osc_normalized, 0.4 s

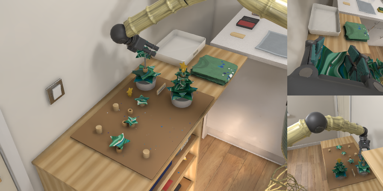R 900 -160 226, -17 -73 -66, -97 23 0, 66. Camera 98 1034 1151, 44 -62 -65, -83 -56 -3

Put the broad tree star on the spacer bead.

[-0.001, -0.003, -0.055, 0.000, 0.000, 0.000, -0.08]
